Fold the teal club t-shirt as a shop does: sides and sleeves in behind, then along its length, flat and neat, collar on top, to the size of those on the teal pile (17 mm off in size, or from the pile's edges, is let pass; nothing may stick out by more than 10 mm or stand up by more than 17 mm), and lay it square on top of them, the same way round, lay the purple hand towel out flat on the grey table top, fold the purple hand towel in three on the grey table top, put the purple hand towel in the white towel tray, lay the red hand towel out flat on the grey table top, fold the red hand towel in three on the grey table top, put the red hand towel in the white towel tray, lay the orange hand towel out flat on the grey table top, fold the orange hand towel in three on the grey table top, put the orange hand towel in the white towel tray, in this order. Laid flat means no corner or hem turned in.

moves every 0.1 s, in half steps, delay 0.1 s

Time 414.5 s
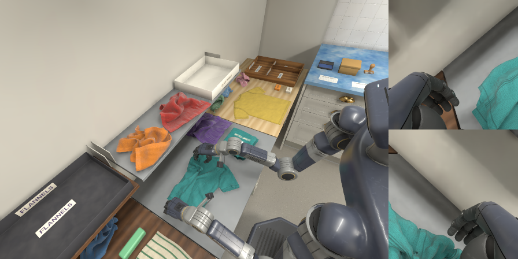C544 R493711413475596511411473536035t515522624i521572625m504572625r488573622l472575609e597705387 L462711344483598513577521440035t515478624i521428625m504428625r488427622l472426609e541706281

R518484552496494492500 L470478506492500492500
R518486556496494490500 L466480508492500492500
R518488560496496492500 L462480508494500492500
R516490556498496494500 L466482510494500492500
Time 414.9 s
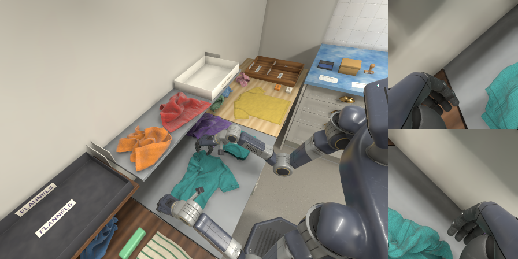C544 R497707427482598506407480533035t515522624i521572625m504572625r488573622l472575609e593702392 L453707345491599507578511439035t515478624i521428625m504428625r488427622l472426609e529698282

R512494534 L482490506
R506496510500500498500
L502498498
R502498498500500500500
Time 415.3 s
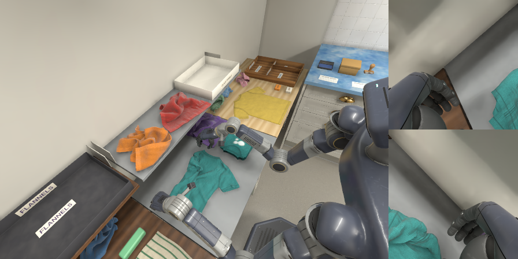C544 R498707431484599506407483532035t515522624i521572625m504572625r488573622l472575609e592701394 L451706346493600505578509439035t515478624i521428625m504427625r488427622l472426609e525695283

R496500496 L504500504
R472510480500498500500 L514510522500502500500
R452518460i500499500r500499500 L522518540500504500500
R444520454500498500500 L524522544500504500500
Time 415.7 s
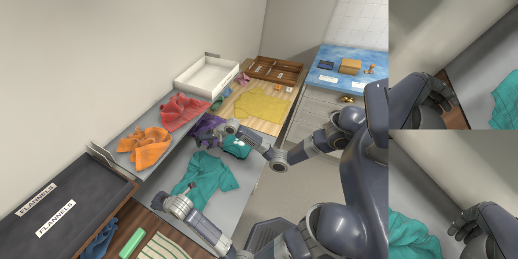C544 R494708428484599506406483531035t515522624i521572625m504572625r487573622l472575609e590699393 L452707349493600506578509438035t515478624i521428625m504427625r488427622l472426609e526696284

R448522458500498498500t500501500m500499500l500499500 L522524540500504500500
R454522462 L520524538500504500500
R458522464500498500500i500499500 L520524536500504500500
R462522468 L518524530500504502500
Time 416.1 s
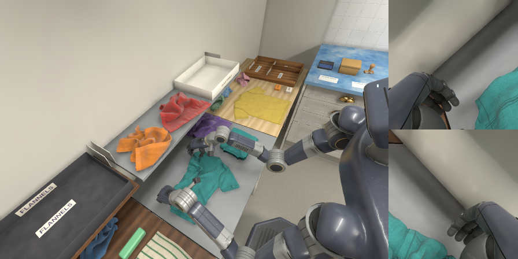C544 R482714419485599505406485530034t515523624i521571625m504571625r488572622l472574609e584696391 L456713358494600506576508435035t515478624i521428625m504427625r488427622l472426609e528698288

R468522472498498500500m500499500r500499500 L516526526
R474524476 L514526522500504500500
R478524482500498500500l500499500 L512526518
R486524488500496498500 L508526512500504500500
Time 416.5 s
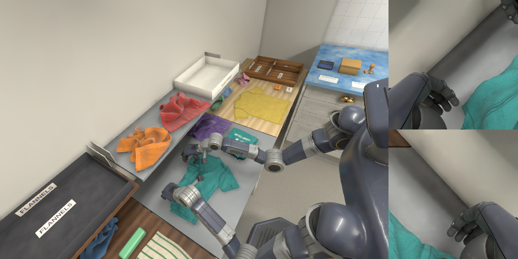C544 R475719413486599504405485528033t515523624i521571625m504570625r488571622l472574609e581693390 L459719363494600506574509433035t515478624i521428625m504427625r488427622l472426609e530700289

R494524494 L506528508500504500500e502502496
R498528498498498498500 L504530504498502498500
R502532498498500494500 L502534500496500496500
R502532502498500494500 L502536502496500494500
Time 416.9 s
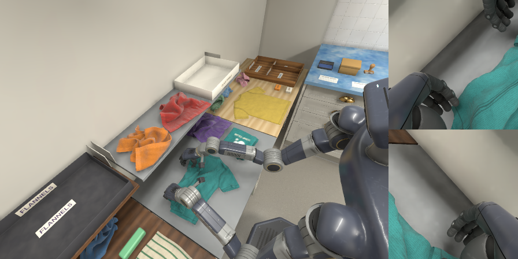C544 R473726411488599503404488527033t515523624i521571625m504570625r488571622l472573609e580692390 L460726365495600505573507432035t515478624i521428625m504427625r488427622l472426609e530700289

R502532500498500494500 L502534500496500494500
R502524502498500492500 L500526500494500496500
R502514500498500494500 L502516500494500496500
R502506500 L502506500
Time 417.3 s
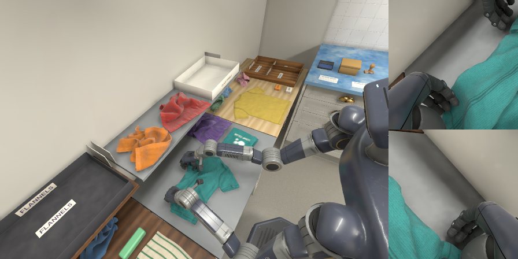C544 R473732411494600502404494527033t515523624i521571625m504570625r488571622l472573609e578690390 L460733365499600501573501432035t515478624i521428625m504427625r488427622l472426609e530700290

hold
Rt500501500 Lt501501500
Rt500499500r500497500l500497500 Lt501499500r500504500l500503500
Rt501505500i500497500m500498500r500494500l500494500 Lt501492499i500503500m500502500r500506500l500505500
Rt500502500i500498500r500499500l501499500 Lt501485497i499507499m500504499
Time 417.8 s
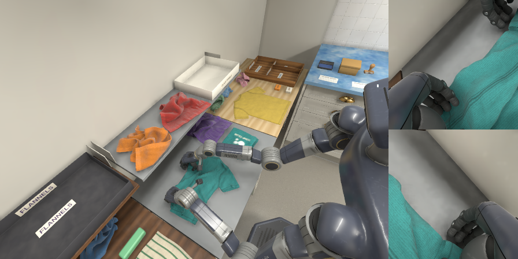C544 R473733411495600501404494527033t515523624i521570625m504570625r488570622l472571609e578690390 L460733365500600500573500432035t515478624i521428625m504428625r488429622l472427610e529699290

Rt501506499i500497499m500498499r500496500l501496500 Lt501482496i499509498m500505499
Rt500502500i500498500m500498500r500501500l500501500 Lt501486496i500508498m500505499r500502500l500503500
Rt500504500i500497500m500499500r500496500l500496500 Lt500493498i500505499m500504499r500503500l500503500
Rt501510498i500495499m500497499r500497500 Lt500500501i500502500m500503500r500504500l500504500
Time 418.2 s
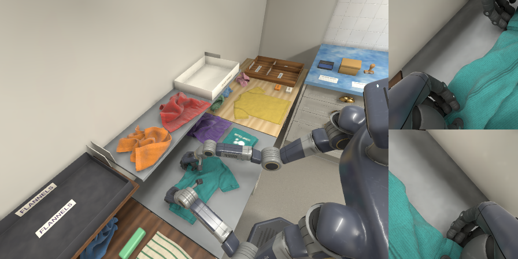C544 R473733411495600501404494527025t515527624i521567625m504567625r488567622l472568609e578690390 L460733365500600500573500432009t516459620i521438623m504433624r488434622l472432610e529699290

Rt501516496i500491498m500495499r500495500l500495500 Lt499505502i500499501
Rt501514496i500492498m500495499r500496500 Lt499505502r500503500l501503500
Rm500496499l500497500 Lt500505502r500503500l501503500
Rt500505498i500496499m500496499r500497500l500497500 Lt500501501i500501500m500501500
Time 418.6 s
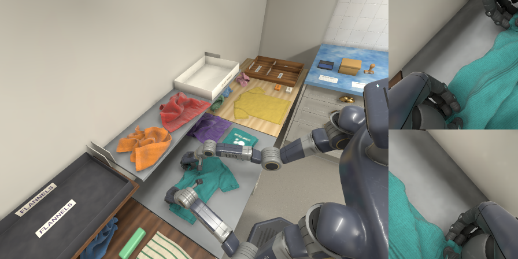C544 R473733411495600501404494527004t516541621i521559623m504563624r488561622l472563609e578690390 L460733365500600500573500432012t516463622i521437624m504435624r488438622l472436610e529699290

Rt500503500m500497500 Lt500497500i500502500m500502500
Rt500504499r500498500l500498500 Lt501493498i500504499m500503500
Rt500506498i500495499m500498500r500498500l500498500 Lt501489496i500506498m500504499r500501500l500501500
Rt501507498i499494499m500497500r500497500l500498500 Lt501490496i500506498m500504499r500502500l500502500
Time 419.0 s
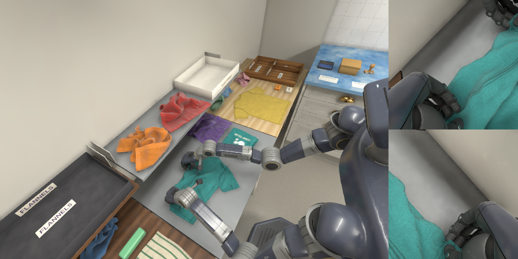C544 R473733411495600501404494527002t516542621i521558624m504560624r488559622l472561609e578690390 L460733365500600500573500432006t516460622i521440624m504438624r488440622l473437610e529699290

Rl500498500 Lt500493498i500504499
Rt501507498i499493498m500497499r500498500l500498500
Rt501508497i500492498m500497499r500498500l500498500 Li500505499r500501500l500501500
Rt501509497m500497499l500498500 Lt501494498i500506499m500503500r500502500l500502500
hold
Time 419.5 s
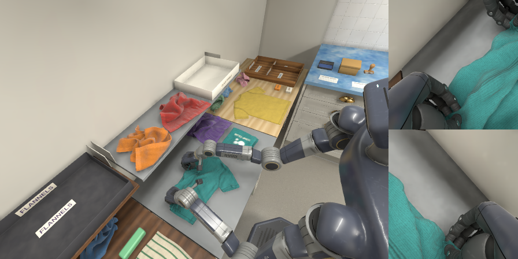C544 R473733411495600501404494527000t516543622i521557625m504557624r488554622l472556609e578690390 L460733365500600500573500432000t516456621i521442624m504442624r488443622l473441610e529699290

Ri500492497m501497499r500498500l500498500 Lt501493497i499507498
Rt501510496i499491497m501496499 Lt501492497m501503499r500501500l500502500
Lr500501500
Rm500496499 Li500507498
Rr500499500 Lr500501500
Rt501511496i500490497l501499500 Li500508498
Lt501491497r500501500
Lm500503499l500501500
Rm500496498r500499500l500499500 Li499508497r500501500
Rt501512495 Lt501490496
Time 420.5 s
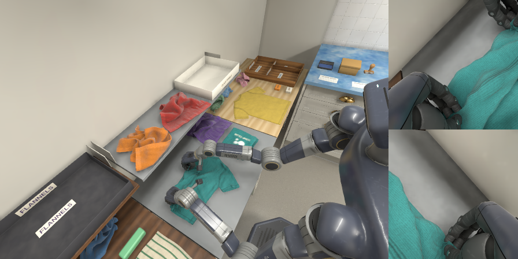C544 R473733411495600501404494527000t516542622i521557625m504556624r488552622l473553609e578690390 L460733365500600500573500432000t516456622i521442625m504443624r488446622l473444609e529699290

Lm500503499r500501500
hold
Li500509497
R504496502 L502496500l500501500
R506486506502502506500 L500484500504500504500
R508474508504502510500 L498472500508498510500
R510470510504502512500 L498468498510498512500m500503499
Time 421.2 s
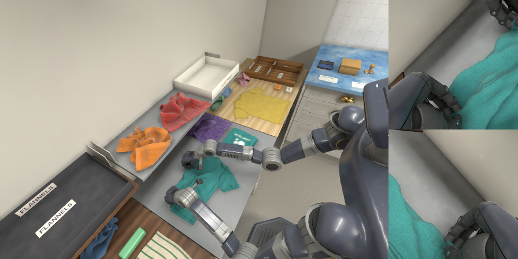C544 R474730412491600503404490528000t516542622i521557625m504556624r488552622l473553609e580692390 L459730365496600503573505432000t516456622i521442625m504443624r488446622l472445609e530700290

R510470510504504514500 L498468498510498510500
R508470510504504514500 L496470498510498510500
R508470510504502512500 L496470500510498510500m500503499
R508470512504502512500 L496470500508498510500
